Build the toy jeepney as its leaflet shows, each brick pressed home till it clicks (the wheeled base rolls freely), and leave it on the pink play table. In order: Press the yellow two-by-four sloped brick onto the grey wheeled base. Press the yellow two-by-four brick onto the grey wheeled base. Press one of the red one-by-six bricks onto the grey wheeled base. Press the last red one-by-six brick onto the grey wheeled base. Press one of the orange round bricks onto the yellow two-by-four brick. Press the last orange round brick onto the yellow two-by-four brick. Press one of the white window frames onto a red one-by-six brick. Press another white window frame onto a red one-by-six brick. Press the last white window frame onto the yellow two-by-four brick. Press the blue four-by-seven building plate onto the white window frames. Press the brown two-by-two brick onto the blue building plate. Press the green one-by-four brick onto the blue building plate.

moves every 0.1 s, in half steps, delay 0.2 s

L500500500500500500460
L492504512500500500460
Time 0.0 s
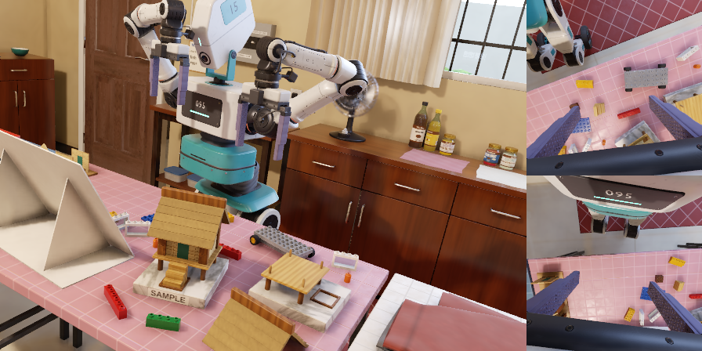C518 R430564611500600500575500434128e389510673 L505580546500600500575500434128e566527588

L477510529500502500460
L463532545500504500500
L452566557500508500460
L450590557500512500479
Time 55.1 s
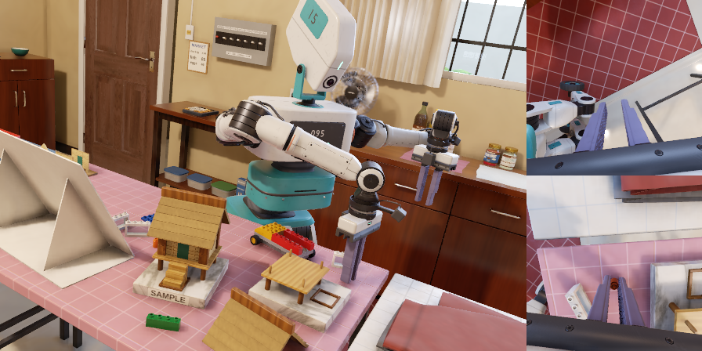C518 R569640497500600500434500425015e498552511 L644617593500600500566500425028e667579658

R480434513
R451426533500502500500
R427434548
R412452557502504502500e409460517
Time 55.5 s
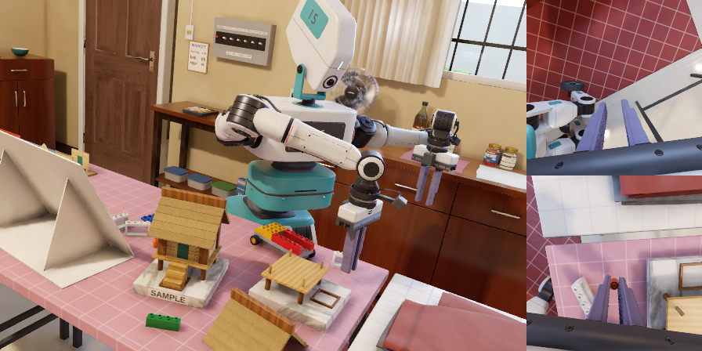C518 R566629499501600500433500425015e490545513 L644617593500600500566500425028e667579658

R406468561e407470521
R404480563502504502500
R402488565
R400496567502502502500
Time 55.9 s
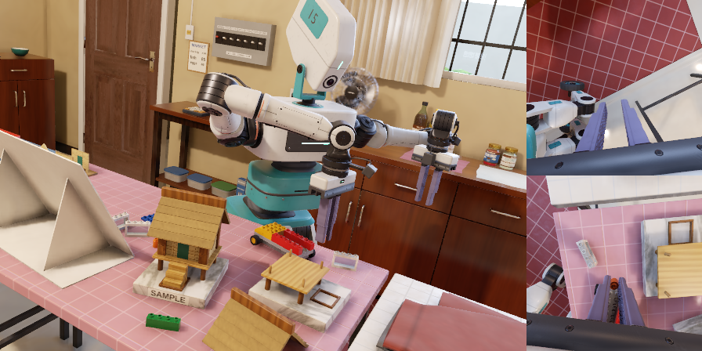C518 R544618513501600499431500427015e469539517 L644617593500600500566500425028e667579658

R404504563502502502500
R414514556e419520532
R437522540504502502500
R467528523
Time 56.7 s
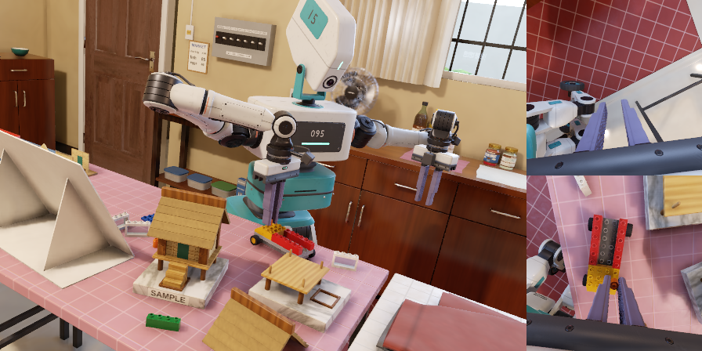C518 R519623530500600501430501429015e444545525 L644617593500600500566500425028e667580658

hold
R500502500
R500506502
R500508502
R500506502
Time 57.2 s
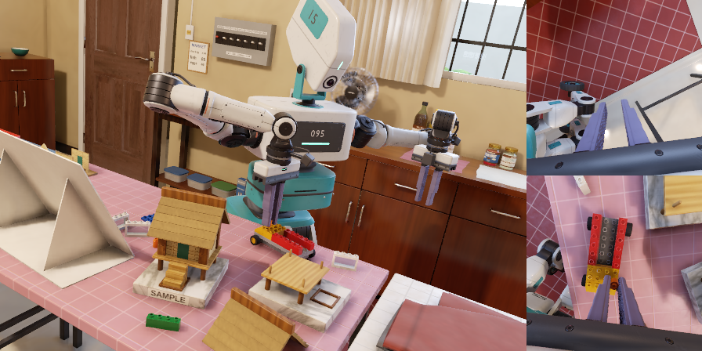C518 R518624530500600500430500429015e444545525 L644617593500600500566500425028e667580658

hold
R500504500
hold
hold
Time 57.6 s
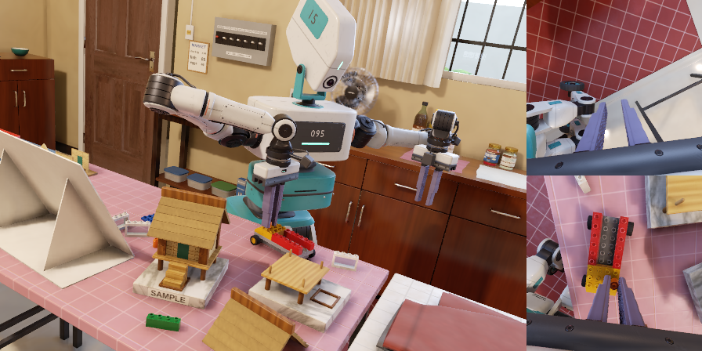C518 R518625530500600500430500429015e444545524 L644617593500600500566500425028e667580658

hold
R498502500
R498504500
R500504500
R500504500
R500504500
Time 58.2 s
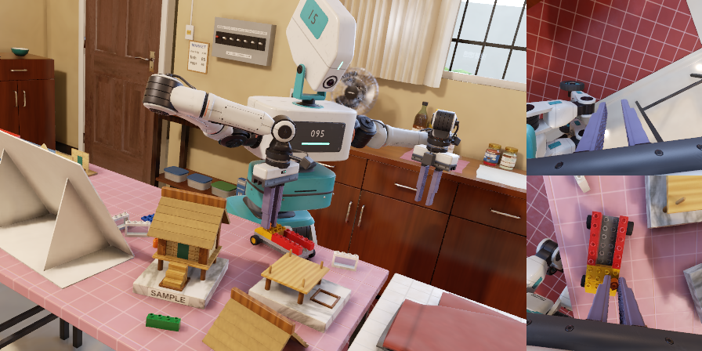C518 R518626530500600500430500429015e444546524 L644617593500600500566500425028e667580658

R500506500
R500510500
R498512502
hold
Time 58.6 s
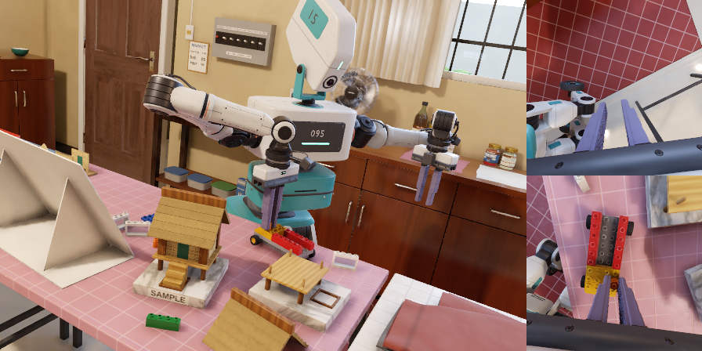C518 R518627530500600500430500429015e444546524 L644617593500600500566500425028e667580658

hold
hold
R500504500
R500502500500500500513
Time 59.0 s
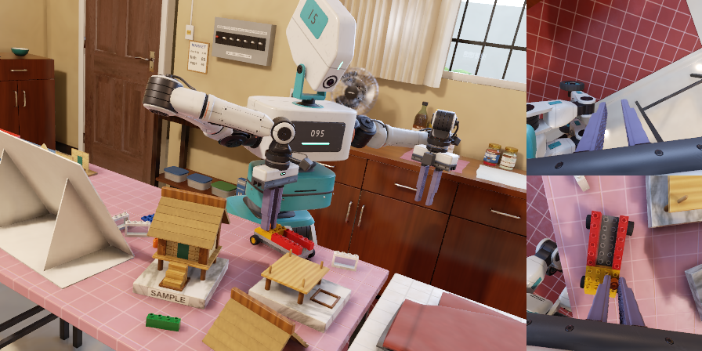C518 R518627530500600500430500429015e444546524 L644617593500600500566500425028e667580658

hold
hold
R502500498
R502496498
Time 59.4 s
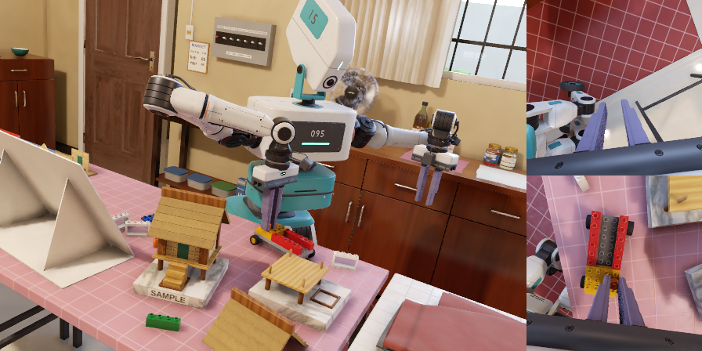C518 R518627530500600500430500429027e444546524 L644617593500600500566500425028e667580658

R500478500
R500458500500498500509
R500454498500490500500
R502458494500478500500e498484510
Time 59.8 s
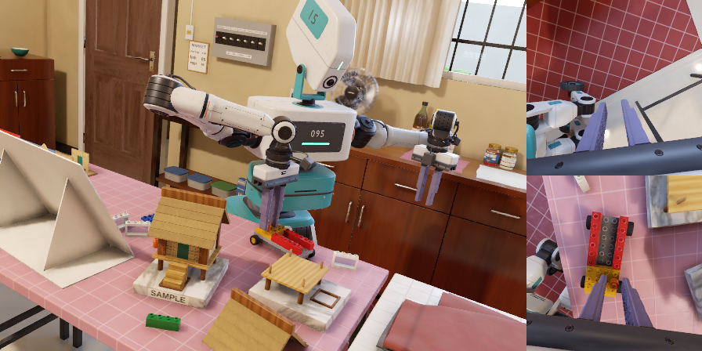C518 R518624530500600500430500429036e444545525 L644617593500600500566500425028e667580658

R506460488500462500500
R509462482500448500500
R509470476500444502500
R511474472500444502500
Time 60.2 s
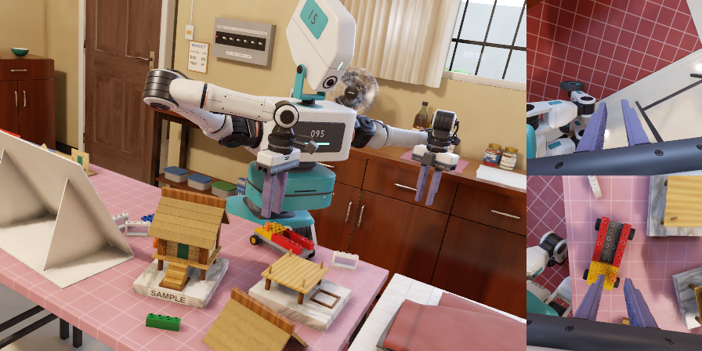C518 R520613528501600500453500412037e444543526 L644617593500600500566500425028e667580658

R513476470500448500500
R513480470500454500500e512494494
R511484474500470500500
R511488480500484500500
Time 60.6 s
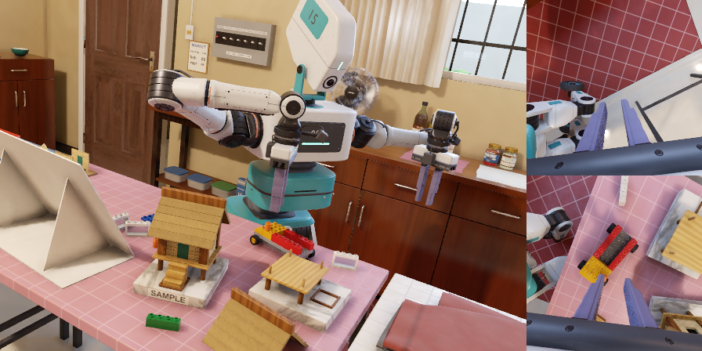C518 R522608522500600500486500401037e447542524 L644617593500600500566500425028e667580658

R506496488
hold
R500500500
hold
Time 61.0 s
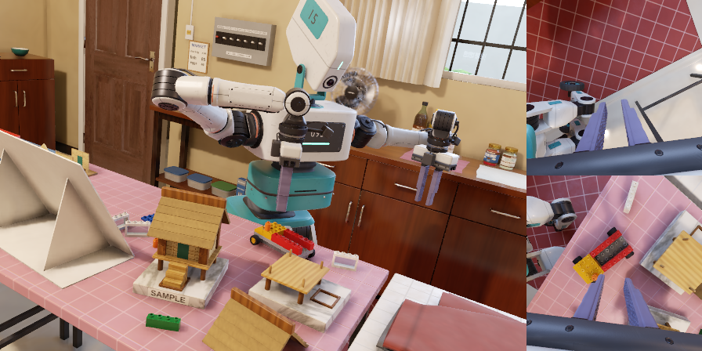C518 R524606519500600501498501400037e449542524 L644617593500600500566500425028e667580658

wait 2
B499500497
B499500489
B500500477
R498500500 B500500465
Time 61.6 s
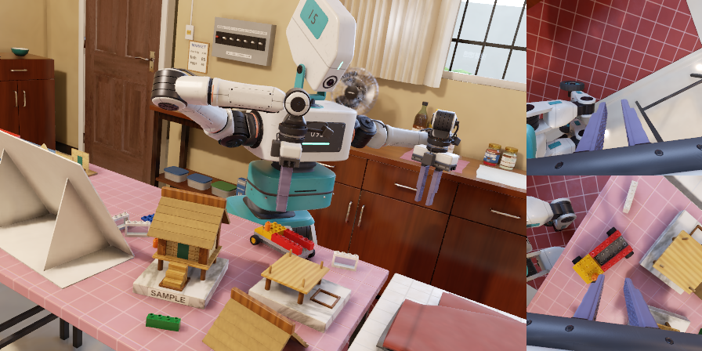C518 R523606519500600500497500400037e447542525 L643617592500600500565500424028e667580656

L500500498 B500500454
L498500498 B500500445
R498500500 B500500437
B500500431
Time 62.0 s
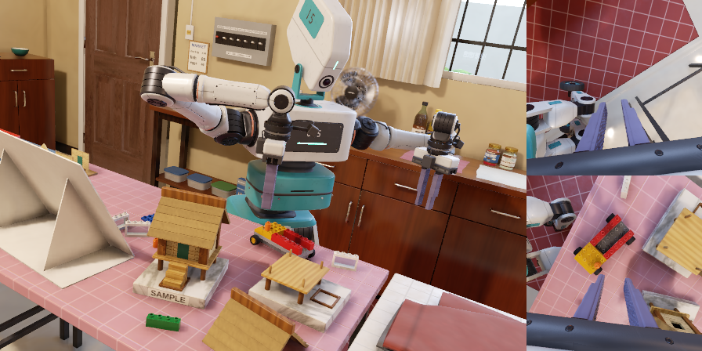C518 R510606521500600500485500401037e434542538 L639617579500600500556500417028e671580637

B500500427
B500500426
B500500426
B500500428
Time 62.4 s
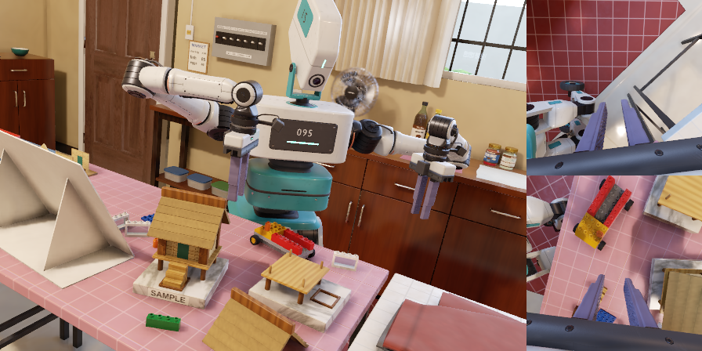C518 R486606529500600500461500408037e418542562 L625617554500600500534500406028e671580605

B500500432
B500500439
B500500447
B500500456
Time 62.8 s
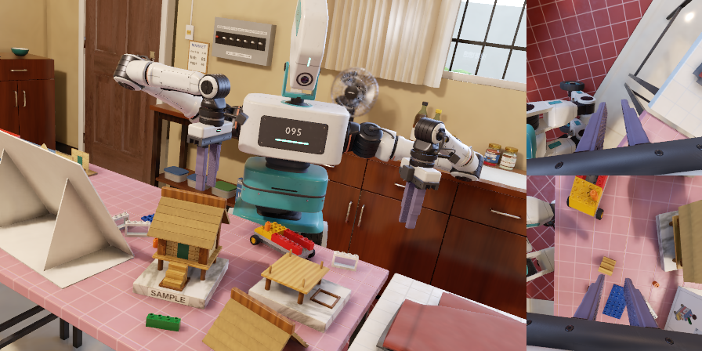C518 R467606541500600500443500418037e408542587 L609617536500600500513500401028e664580577

B500500466
B500500478
R502500498 L502500500 B500500490
hold
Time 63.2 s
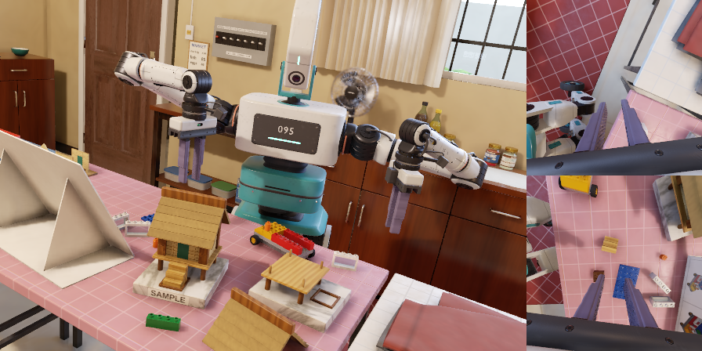C518 R459606549500600500434500425037e405542601 L599617529500600500502500400028e658580563

L502500502
hold
L500500500
hold
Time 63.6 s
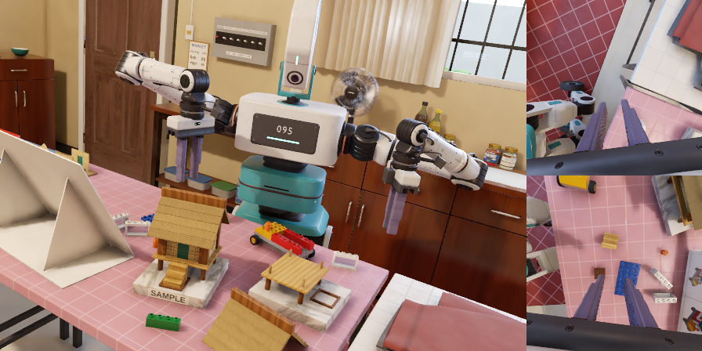C518 R459606549500600500434500425037e405542601 L599617529500600500502500400028e658579563

hold
R493492474
R482488443
R472510415
R467536397e522508445
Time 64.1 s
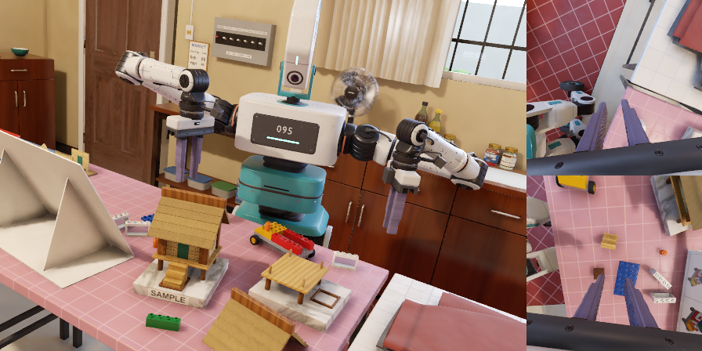C518 R458605545500600500434500425037e406542598 L599617529500600500502500400028e658580563

R467556393
R469568401
R474580421
R482584443
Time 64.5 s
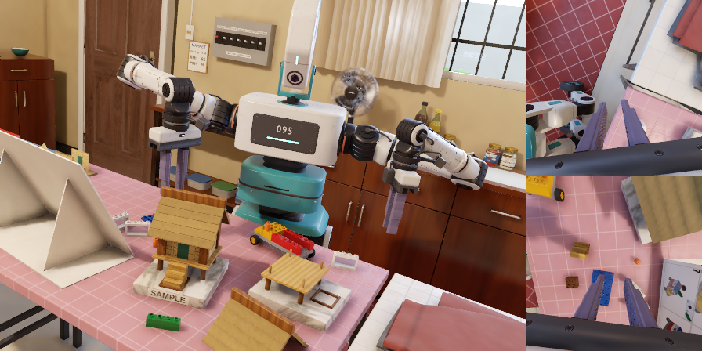C518 R451613523501600501434501425037e411546584 L599617528500600500502500400028e658580563

R491568470
R496546490
R498522498
hold
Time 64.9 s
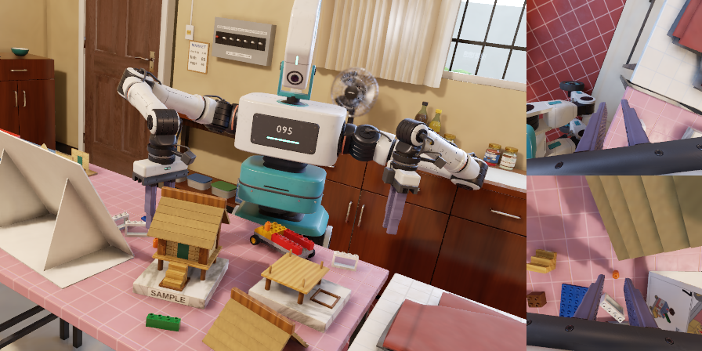C518 R448629513500600501434501425037e413552578 L599617528500600500502500400028e658580563

hold
R500514500
R500530500
R500534500e500506498
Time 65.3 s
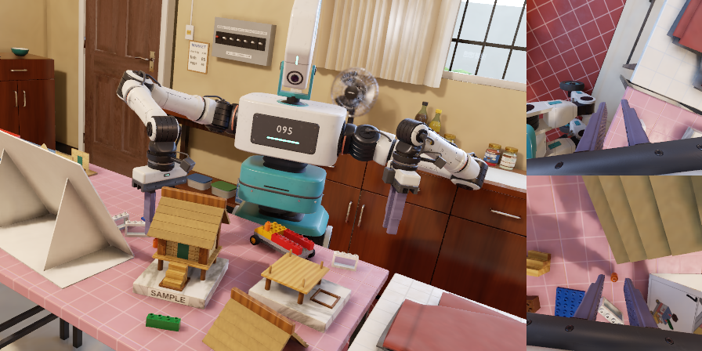C518 R448631513500600500434500425037e413553578 L599617529500600500502500400028e658580563

R500528500
R500520500
R500514500
R500508500
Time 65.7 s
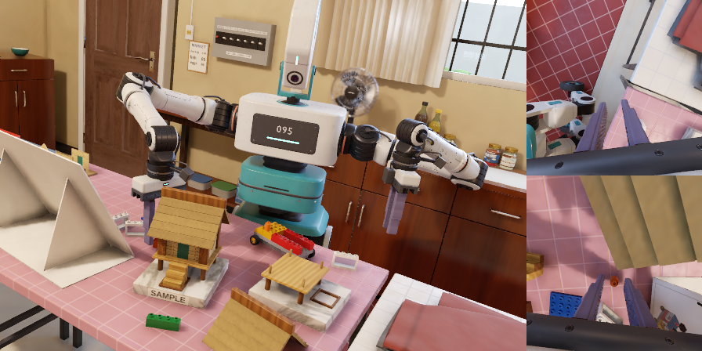C518 R448638513500600500434500425037e413555577 L599617529500600500502500400028e658580563

hold
hold
hold
R500500500500502500464
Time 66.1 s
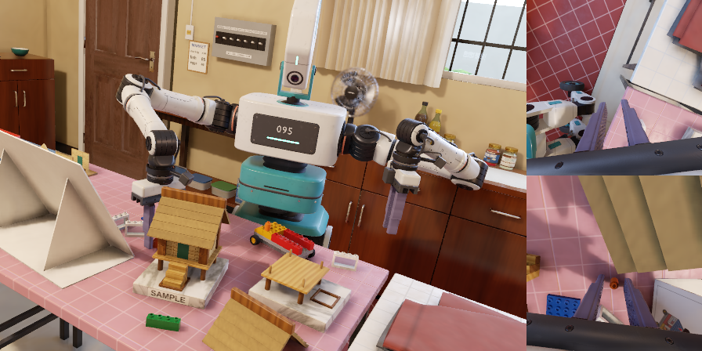C518 R448640513500600500434500425037e413555577 L599617528500600500502500400028e658580563

hold
hold
hold
hold
hold
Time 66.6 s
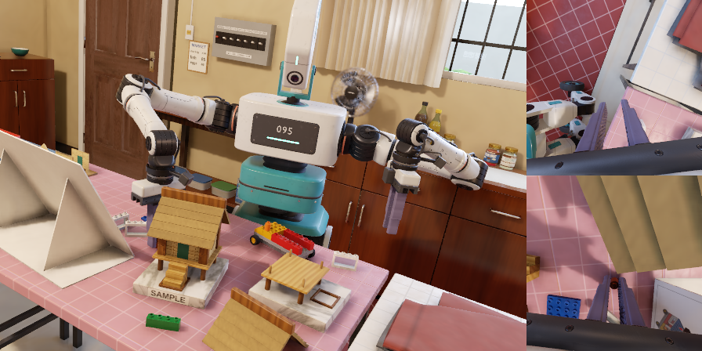C518 R448640513500600500433500426015e413555577 L599617528500600500502500400028e658580563

R500482500
R500452500500498500500
R512422504
R530402509
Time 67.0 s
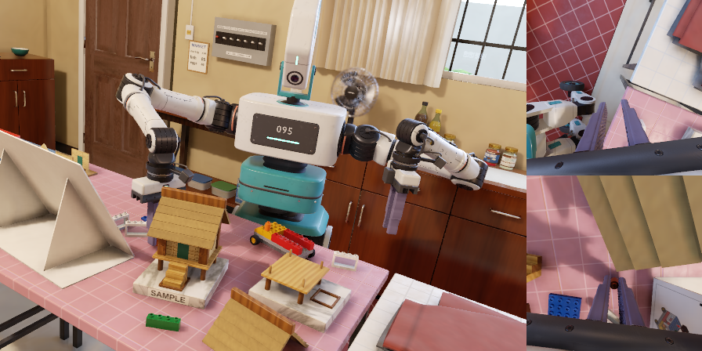C518 R448635513500600500434500425015e413554578 L599617528500600500502500400028e658580563

R559410520
R589436531e530456491
R609462535e539460481
R617478535e543468473
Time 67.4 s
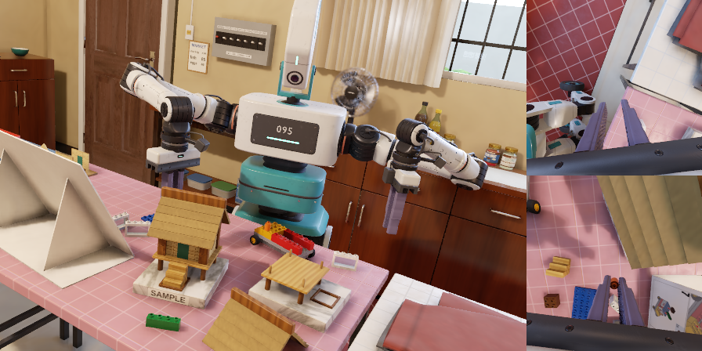C518 R460616517500600500434500425015e417544578 L599617529500600500502500400028e658580563

R619486537500502498500e549472469
R619492539e555474470
R619496537500504498500
R619500537
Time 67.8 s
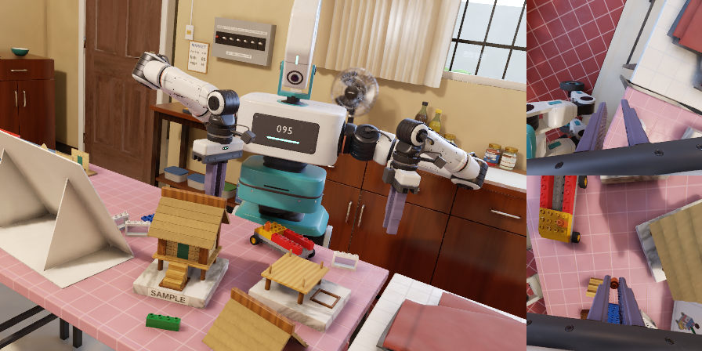C518 R490612527500600500433500426015e428537572 L599617529500600500502500400028e658580563

R619504539500504498500
R617508537
R609520535500504498500
R591536529e575498474
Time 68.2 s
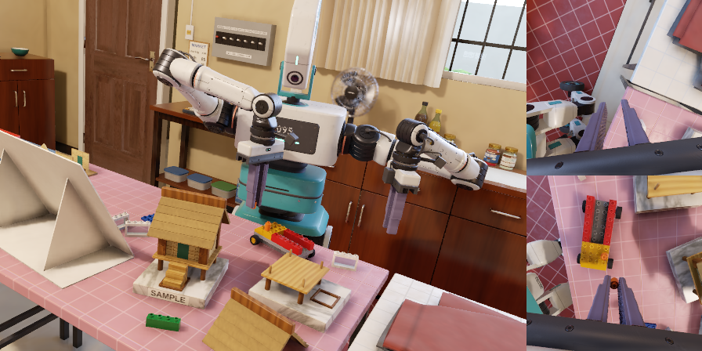C518 R513613534499600500431500428015e445533564 L599617529500600500502500400028e658580563

R560544518
R526540507
R504530502
R498514500
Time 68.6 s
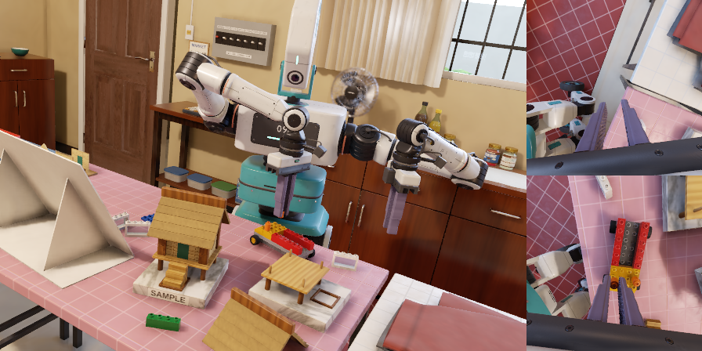C518 R527622539500600500430500429015e458534560 L599617528500600500502500400028e658579563

hold
hold
R498502500
R498506502502500502500
R498506502
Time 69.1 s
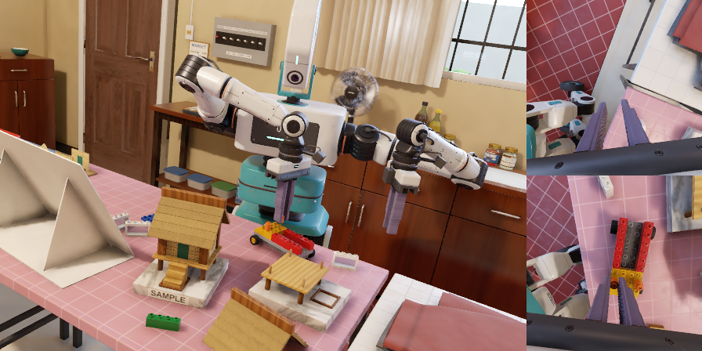C518 R527623539500600500430500429015e457535559 L599617528500600500502500400028e658579563

R500506500
R500504500
R500504500
hold
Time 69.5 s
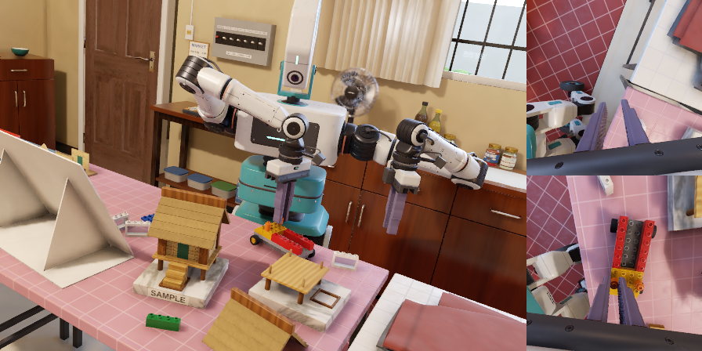C518 R526625539499600501430500429015e458536559 L599617529500600500502500400028e658579563

hold
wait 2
R500502502
R500504502
R500506500
